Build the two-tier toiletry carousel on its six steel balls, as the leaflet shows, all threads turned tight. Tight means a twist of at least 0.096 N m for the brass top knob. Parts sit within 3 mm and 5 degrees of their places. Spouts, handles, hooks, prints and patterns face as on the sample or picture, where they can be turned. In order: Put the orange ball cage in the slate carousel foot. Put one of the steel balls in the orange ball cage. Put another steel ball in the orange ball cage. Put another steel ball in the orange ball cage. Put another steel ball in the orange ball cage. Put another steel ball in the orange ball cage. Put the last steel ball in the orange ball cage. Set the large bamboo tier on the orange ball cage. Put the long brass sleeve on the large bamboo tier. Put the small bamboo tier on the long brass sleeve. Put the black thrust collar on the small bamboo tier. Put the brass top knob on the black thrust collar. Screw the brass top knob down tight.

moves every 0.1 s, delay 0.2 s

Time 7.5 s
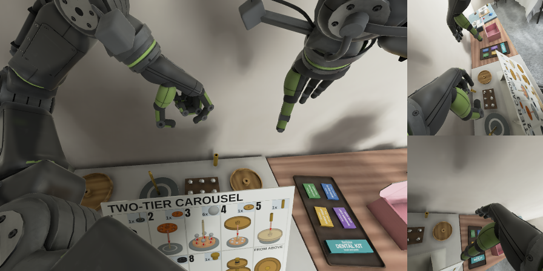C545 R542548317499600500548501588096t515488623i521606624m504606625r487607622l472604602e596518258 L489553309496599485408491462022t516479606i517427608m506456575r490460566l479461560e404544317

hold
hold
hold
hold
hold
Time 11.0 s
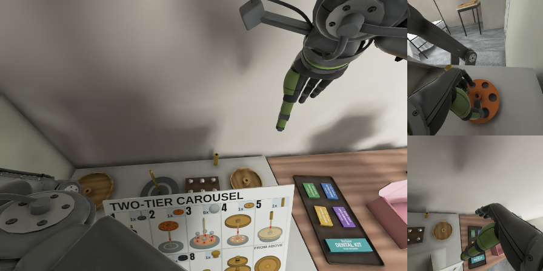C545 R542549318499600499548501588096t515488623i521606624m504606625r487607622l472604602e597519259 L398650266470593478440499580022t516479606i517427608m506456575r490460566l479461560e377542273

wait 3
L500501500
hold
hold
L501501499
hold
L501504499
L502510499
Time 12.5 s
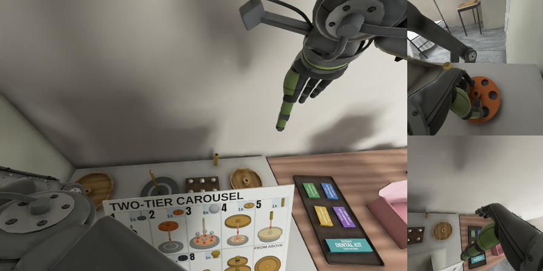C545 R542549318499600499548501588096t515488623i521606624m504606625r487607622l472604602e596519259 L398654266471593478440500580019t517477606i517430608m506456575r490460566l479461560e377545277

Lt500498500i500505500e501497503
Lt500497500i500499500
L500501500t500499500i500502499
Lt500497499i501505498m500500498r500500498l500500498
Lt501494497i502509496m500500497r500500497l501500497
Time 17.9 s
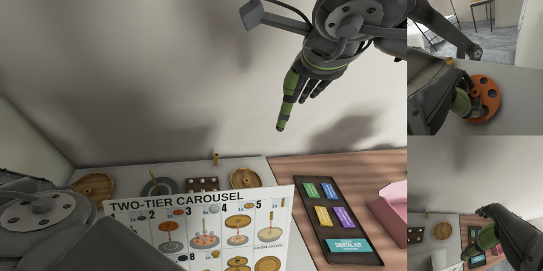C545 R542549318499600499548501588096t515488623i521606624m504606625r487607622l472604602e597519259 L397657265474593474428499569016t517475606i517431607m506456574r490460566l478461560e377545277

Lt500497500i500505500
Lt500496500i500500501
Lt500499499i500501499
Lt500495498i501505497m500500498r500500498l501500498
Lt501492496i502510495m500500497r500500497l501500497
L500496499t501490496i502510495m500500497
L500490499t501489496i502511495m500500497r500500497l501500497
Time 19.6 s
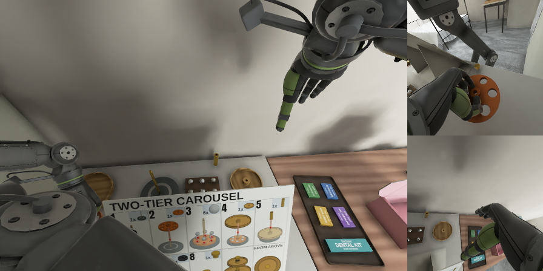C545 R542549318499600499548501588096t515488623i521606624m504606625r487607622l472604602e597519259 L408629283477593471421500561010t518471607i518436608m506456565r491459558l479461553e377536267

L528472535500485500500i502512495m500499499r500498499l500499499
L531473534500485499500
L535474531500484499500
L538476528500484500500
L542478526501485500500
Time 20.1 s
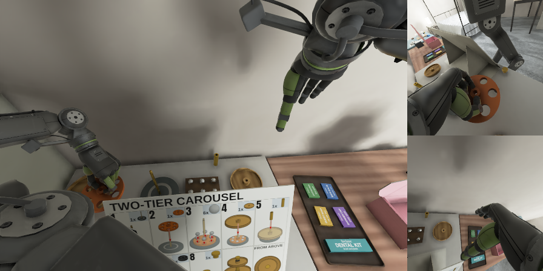C545 R543549318499600499548501588096t515488623i521606624m504606625r487607622l472604602e597519258 L424611305488593466406501534011t518471607i518436608m506455562r490457556l478459551e377540272

L544481524501486500500
L545489521500487500500
L544498518500489499500
L530510511500493499500
L514518504
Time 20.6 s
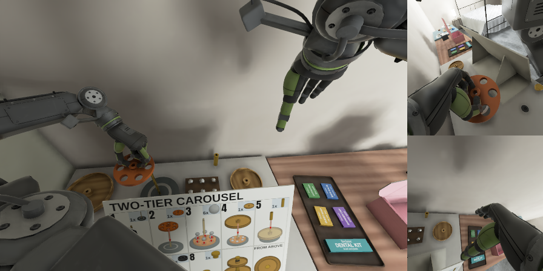C545 R543549318499600499548501588096t515488623i521606624m504606625r487607622l472604602e597519258 L446602318497593463401501511011t518471607i518436608m506455562r490457556l478459551e379545283

L504514500
hold
L499501498
L500501498
hold
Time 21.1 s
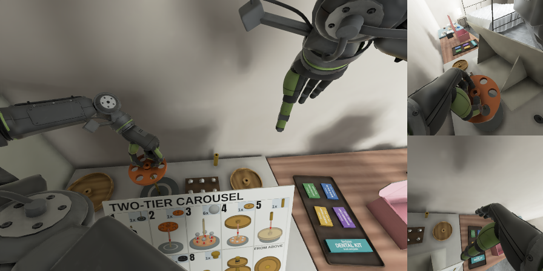C545 R542549318499600499548501588096t515488623i521606624m504606625r487607622l472604602e596519258 L454607321500593463400502504011t518471607i518436608m506455562r490457556l478459551e381548289

L502503498501500500500
L503504498
L502504498
L501504498
L500507498
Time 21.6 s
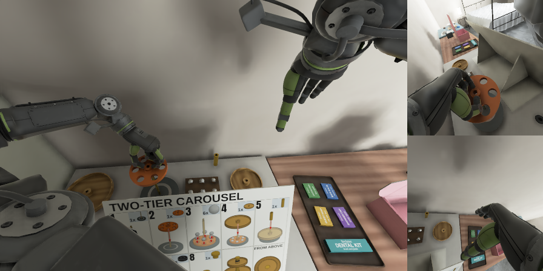C545 R542549318499600499548501588096t515488623i521606624m504606625r487607622l472604602e596519258 L454608321500593464400501504011t518471607i518436608m506455562r490457556l478459551e381548289

L500512499
L500514499
L501515499
L501520499
L500527499501501500500
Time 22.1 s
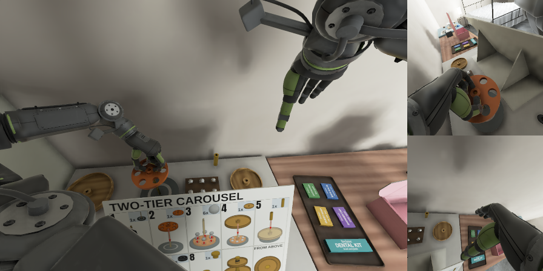C545 R542549318499600499548501588096t515488623i521606624m504606625r487607622l472604602e596519258 L455614321500593464400502504011t518471607i518436608m506455562r490457556l478459551e382549290

L500536499501502500500
L501544499500502500500
L500547499500502500500
L500547499500502500500
L500541499501502500500
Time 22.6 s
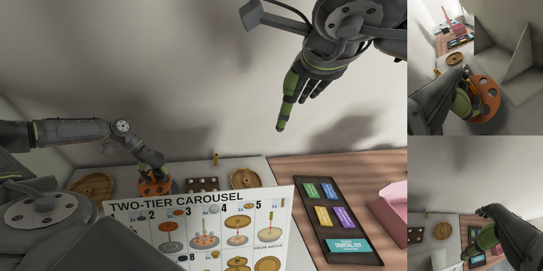C545 R542549318499600499548501588096t515488623i521606624m504606625r487607622l472604602e596519258 L455632321499593463400502507011t518471607i518436608m506455562r490457556l478459551e385554296

L500533499
L500524499
L500515499
L500507499
hold
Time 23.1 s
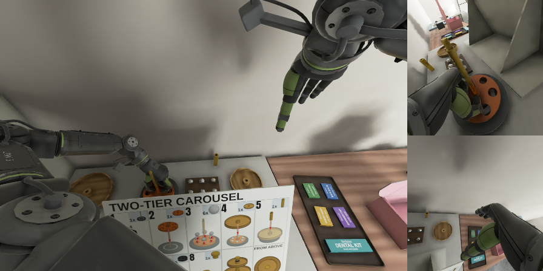C545 R542549318499600499548501588096t515488623i521606624m504606625r487607622l472604602e596519258 L455651321499593464400502509011t518471607i518436608m506455562r490457556l478459551e389562302

hold
Lt500492496i502509495l500499500
Lt500497499i501503499l500499500
Lt500501500i500499500l500501500
L500499499l500501500
L501490502t499503500i499497500
L502480506501500500500t499505500i499495499m500500501
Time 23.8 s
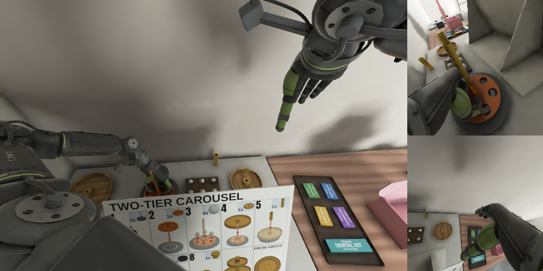C545 R542549318499600499548501588096t515488623i521606624m504606625r487607622l472604602e596519258 L455652321499593464400502509012t518472607i518436608m506455562r490457556l478458551e390563303

L504476512506498500500i499494499m500501505r500501502l501501503
L507478516513497501500i500496499m500502507r500502506
L515488510516496501500i500499500m500502507r500502504l501501506
L524498502516496501500t500500499m500500506r500502506
L536504501510502500500m500500505r500501505
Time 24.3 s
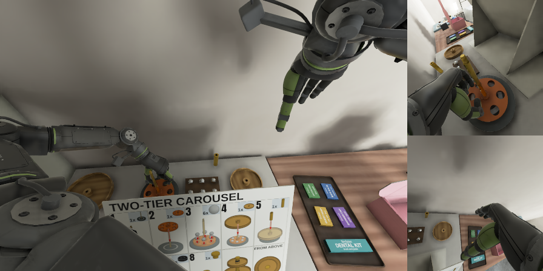C545 R542549318499600499548501588096t515488623i521606624m504606625r487607622l472604602e596519258 L456642327499596473400500507020t517477607i517429608m506456567r490458558l478460553e388558300

L547506504504509500500r500501505l500500502
L552508505501513501500r500500502l500500502e533526535
L553508502500514502500r500500501e539523536
L552507496501514503500e542520533
L551508489501514503500l501500501
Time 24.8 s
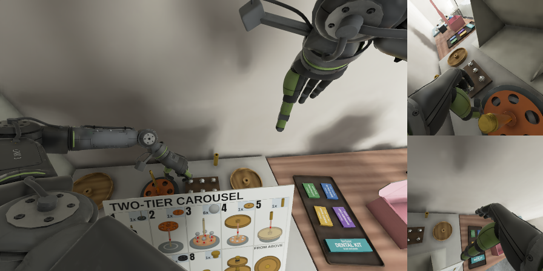C545 R542549318499600499548501588096t515488623i521606624m504606625r487607622l472604602e596519258 L477644330497599488401498515019t517477606i517429608m506457574r490460565l478461558e396566309

L549508486500513501500
L547507486497512499500
L537505488496509497500
L525504491496505497500
L512502494497502498500
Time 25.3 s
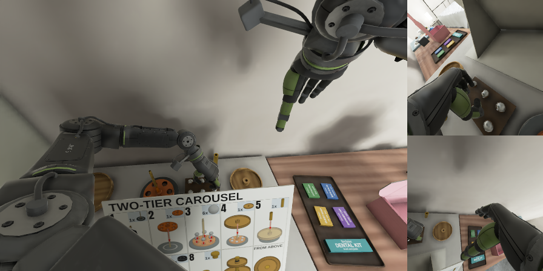C545 R542549317499600499548501588096t515488623i521606624m504606625r487607622l472604602e596519258 L501647326491599489407495537019t517477606i517429608m506457574r490460566l479461559e419577323

L504501497499501499500
hold
hold
L501507500
L501513500500499499500t500495500i500505500
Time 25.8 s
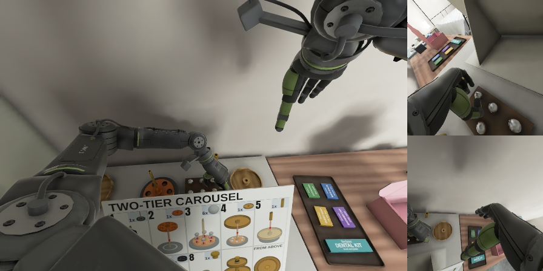C545 R542549317499600499548501588096t515488623i521606624m504606625r487607622l472604602e596519258 L510648323493599485410500544019t517477606i517429608m506457574r490460566l479461559e425580325

L501515499
L500513499i500505500e504502501
L500509499i500505500
L501504499t500499500i500505500
L501502499t501498500i501505500
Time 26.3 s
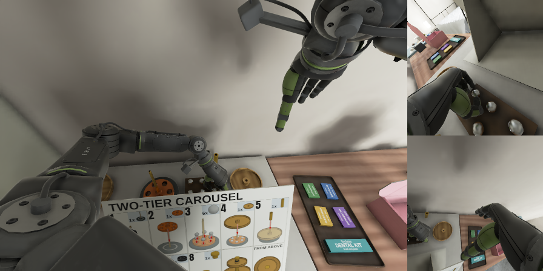C545 R542549318499600499548501588096t515488623i521606624m504606625r487607622l472604602e596519258 L510654323494599484410501543012t517473606i517434608m506457574r490460566l479461559e426582324

Lt500497500i500501499
Lt500500499i500502499
Lt500497499i501504498m500500499r500500499l500500499
Lt500495498i501507497m500500497r500500497l500500497
Lt500493498i501508497
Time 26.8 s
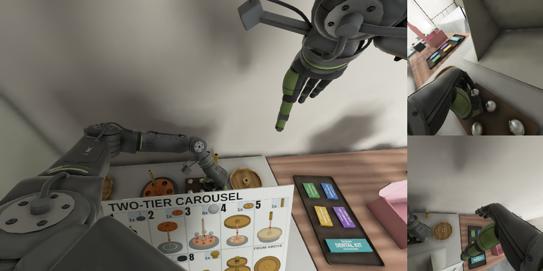C545 R542549318499600499548501588096t515488623i521606624m504606625r487607622l472604602e596518258 L511655323494599484410501543009t517471606i518438608m506457574r490460566l479461559e426582324

Lt500493497i501509496m500500497r500500497
L500500499m500500497r500500497l501499498
L500497499t501493497m500500497l501499498
L500491499m500500497r500500497l501499498
L498481499501501500500m500500497r500500497l500500498
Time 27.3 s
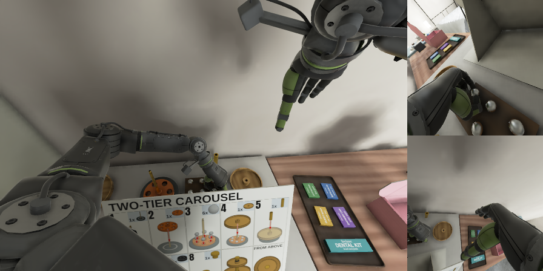C545 R542549318499600499548501588096t515488623i521606624m504606625r487607622l472604602e596519258 L511655323494599484410501543007t517470606i518438608m507456570r490460562l479460556e426582324

L493474498501502500500
L478475498502503499500m500500497r500499497l500500498
L462481497502504499500
L452489497502504499500
L450497497501504499500t500493496m500499498r499499499l500499499
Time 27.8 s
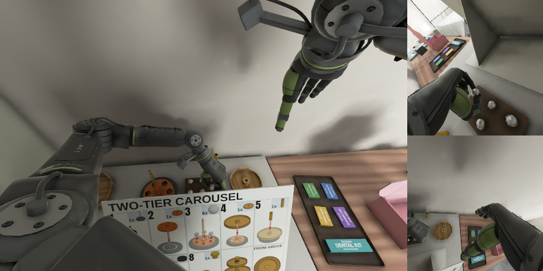C545 R542549317499600499548501588096t515488623i521606624m504606625r487607622l472604602e595518258 L506645323494599486411501546007t518469607i518438608m507456566r491460558l479460553e420577324

L451500497501505499500
L452500497501505499500
L452503496502504500500i502509496r500498499
L455506497502503500500
L469511498501503499500
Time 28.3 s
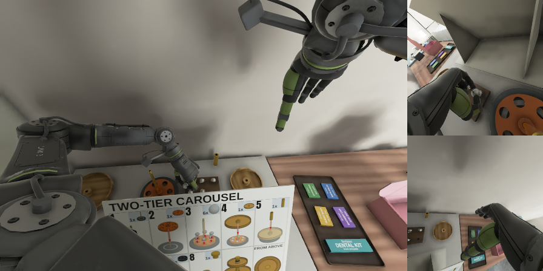C545 R542549318499600499548501588096t515488623i521606624m504606625r487607622l472604602e596519258 L482642323496599490415501553008t518469607i518438608m507455563r490459556l478459552e400569313

L484515499501503499500
L494512499
L499504499500501501500
hold
L501500498
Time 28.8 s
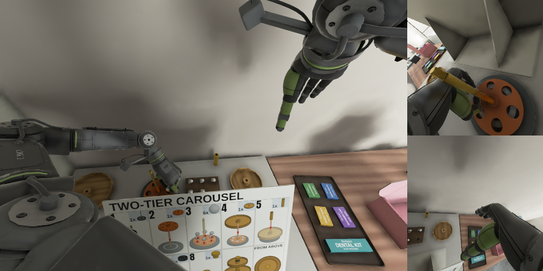C545 R542549318499600499548501588096t515488623i521606624m504606625r487607622l472604602e596519258 L465647322497600493418501557007t518469606i518438608m507455563r490457556l478459551e394565307

hold
hold
hold
L500500498
hold
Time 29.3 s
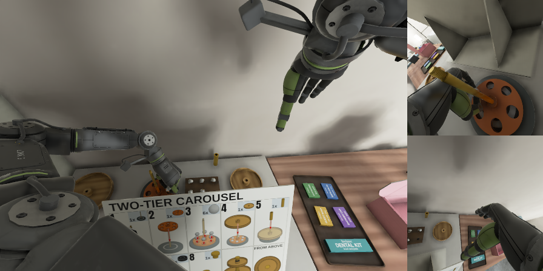C545 R542549318499600499548501588096t515488623i521606624m504606625r487607622l472604602e596519258 L465647322496600493418501558007t518469606i518438608m507455563r490457556l478459551e394566307

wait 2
L501505500
L501509501
L501510500
L500509500
L500506499
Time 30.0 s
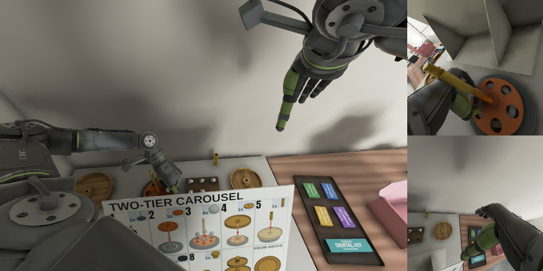C545 R542549318499600499548501588096t515488623i521606624m504606625r487607622l472604602e596519258 L465649322496600493418501558007t518469606i518438608m507455563r490457556l478459551e394566307

hold
hold
hold
L500500499501499500500t500497498i501505498
Lt500499500i500501500
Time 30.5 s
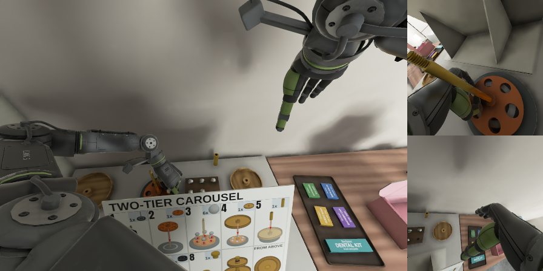C545 R542549318499600499548501588096t515488623i521606624m504606625r487607622l472604602e596519258 L465652322496600493418501558007t518469606i518438608m507455563r490457556l478459551e395568308

L501500499500500500500t500502500i500498500
L501499499t500505501i500496500
L501490499t499509500i499491499m500501503r500501502l500501502
L503481499t499506499i499493499m500501506r500503503l500501504
L516479499499497501500t499503499m500500507r500502506l500501503e503493505
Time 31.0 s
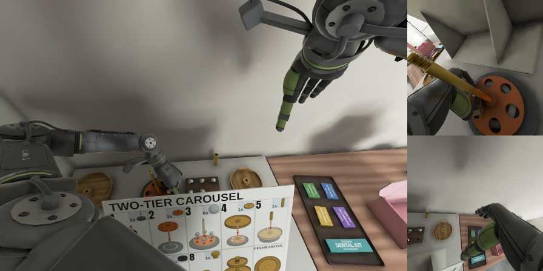C545 R542549318499600499548501588096t515488623i521606624m504606625r487607622l472604602e596519258 L465651322496600493418501557012t518472607i519435609m507455563r490457556l478459551e395567308

L531483499497494502500i499499500m500500506r500501504l501501505
L542495500497493502500m500500506
L547507500497494502500r500500502l501501504
L548512500498495501500r500500502l500500502
L546511500498495501500r500500502
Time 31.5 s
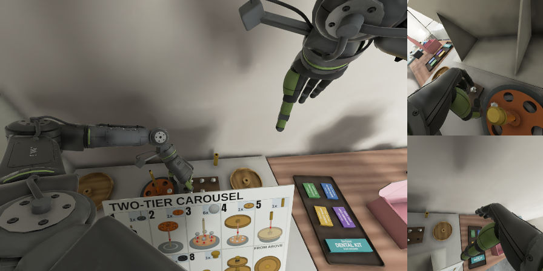C545 R542549318499600499548501588096t515488623i521606624m504606625r487607622l472604602e596519258 L479644322494599489414501551020t517477606i517429608m507457573r490459562l479460558e399568312

L536509499499495501500r500500502l500500501
L524506498499497501500r500500502
L512503498500498500500r500500502
L504501499
hold
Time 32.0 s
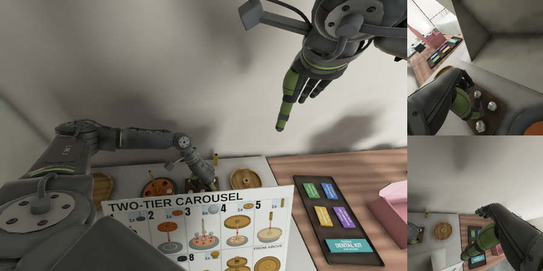C545 R542549317499600499548501588096t515488623i521606624m504606625r487607622l472604602e596519258 L497648322493599485410500544020t517477606i517429608m507456574r490460565l479461560e414577320

L500501499
L500502499
L500507499
L500513499500501500500t500495500i500505500
L500515499e505503502
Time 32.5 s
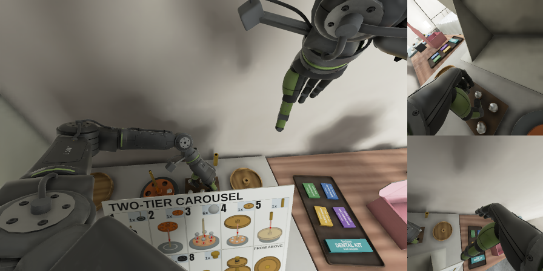C545 R542549318499600499548501588096t515488623i521606624m504606625r487607622l472604602e596519258 L498649323493599485410500543020t517477606i517429608m507456574r490460566l479461560e414577321

L500514499i501505500
L501509499500500500500i501505500
L500504499i501505500
Lt500498500i500505500
L500501498t501497500i500500499
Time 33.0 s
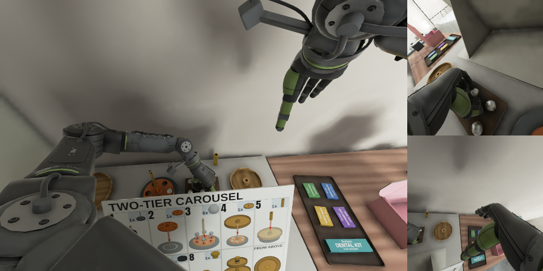C545 R542549318499600499548501588096t515488623i521606624m504606625r487607622l472604602e596518258 L498655323493599485410501544011t517472606i518436608m507456574r490460566l479461560e416579321

Lt501496500
L500501499t500499499i500503498
Lt500497498i501507498m500500498r500500498l500500498
Lt500495497i501510496m500500497r500500497l501500497
Lt501494497i502508497m500500497
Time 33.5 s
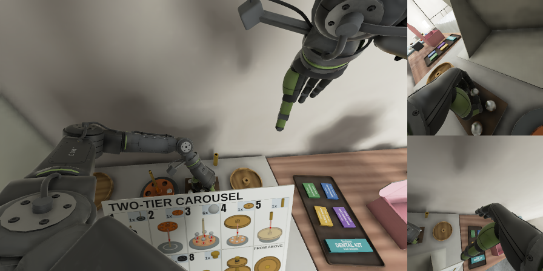C545 R542549318499600499548501588096t515488623i521606624m504606625r487607622l472604602e596518258 L498655323493599485410501544009t517470606i518437607m507456574r490460566l479461560e416579321

L500500499t501493498i502509497m500500497r500500497l501499497
L500496499m500500497r500500497
L499490499m500500497l500500498
L495478500501497499500t500493497m500500497r500500497l500500498
L488470501502495499500
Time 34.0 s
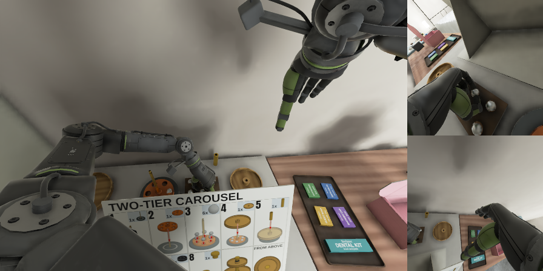C545 R542549318499600499548501588096t515488623i521606624m504606625r487607622l472604602e596518258 L498654323493599485410501544007t518470607i519439608m507456569r490460561l479460556e416579321

L472475505502493499500m500500497r500499497l500499498
L457485508502493499500
L448493509502492499500
L447498509502492500500m500499498r499499498l500499498
L448501510502493500500
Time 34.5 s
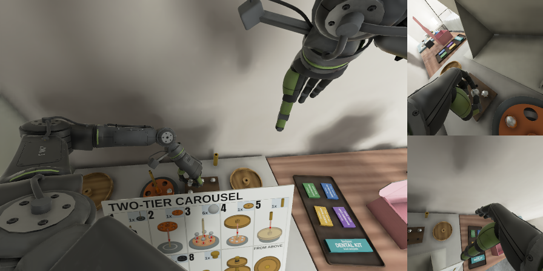C545 R542549317499600499548501588096t515488623i521606624m504606625r487607622l472604602e596518258 L484642326497599488406501534007t517469607i519439609m507456565r491459558l479459553e403570315

L452504509502494499500
L465511506502494499500
L480516503502495500500
L492512501501497501500
hold
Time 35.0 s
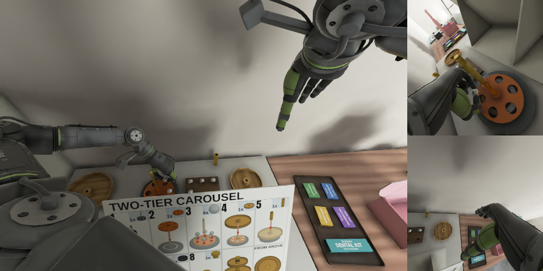C545 R542549318499600499548501588096t515488623i521606624m504606625r487607622l472604602e596519258 L460645331499600491402501522008t517469607i519439609m507455563r490458556l478458551e389560302

L501501499
hold
L501501498
L501507498
L502513497
L505511496500504500500
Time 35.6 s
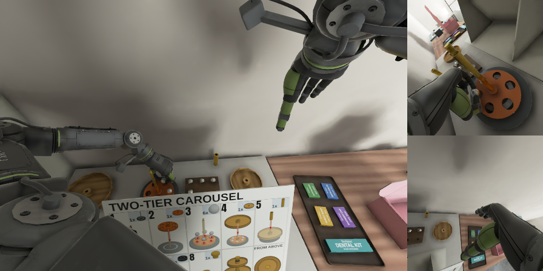C545 R542549318499600499548501588096t515488623i521606624m504606625r487607622l472604602e596519258 L459647331499600492402501520008t517469607i519439609m507455563r490458556l478458551e389560301

L507505495500508500500
L509501493500511500500
L510501490500512500500
L510501489500513500500e507502508
L509501488500513500500
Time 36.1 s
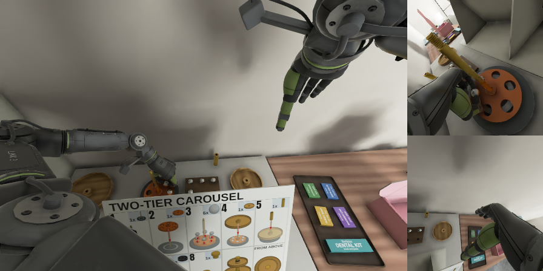C545 R542549318499600499548501588096t515488623i521606624m504606625r487607622l472604602e596519258 L461651329498600492405501530008t517469607i519439609m507455563r490458556l478458551e392564304

L507501487500513500500
L505501486500512500500
L504501488500511500500
L502501490500508500500
L501501493500505500500
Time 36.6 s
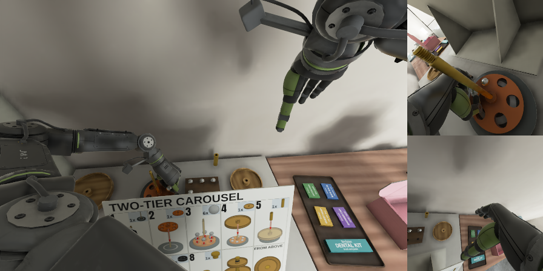C545 R542549318499600499548501588096t515488623i521606624m504606625r487607622l472604602e596519258 L465651324496600493414501551008t517469607i519439608m507455563r490458556l478458551e395566307

hold
hold
hold
L500501498500499500500t501495497i500506497r500499500
Lt500498499i500503499
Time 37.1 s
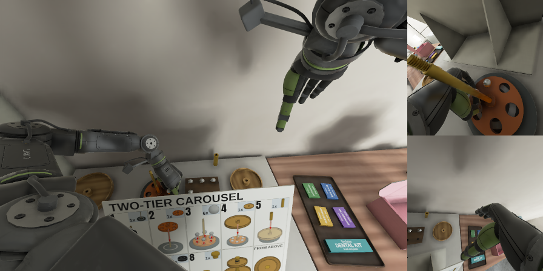C545 R542549318499600499548501588096t515488623i521606624m504606625r487607622l472604602e596519258 L465651322496600493419501558008t517469607i519439609m507455563r490458556l478458551e395567308

Lt500501500i500499500r500501500
L501499499t500503500i501497500r500501500
L501491499t499506501i500495500
L502482500501501499500t499509500i499491499m500501504r500501502l500501501
L505483502505504496500t499505500i498493499m500502507r500501506l501502505
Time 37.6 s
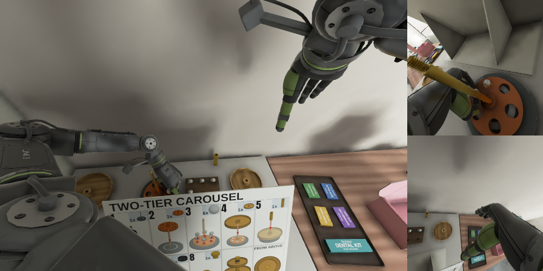C545 R542549318499600499548501588096t515488623i521606624m504606625r487607622l472604602e596519258 L465651322496600493418501558010t517471607i519437609m507455563r490459556l478458551e395567308

L511491505508506492500t500502499m500502507r500501505l500501504
L519501509510508490500i499500500m500500506l500501503
L525508511511508489500t501499499m500499504r500499504l500500502
L527507511511508489500m500499503r500500504
L528503510511508489500t500499500r500499503
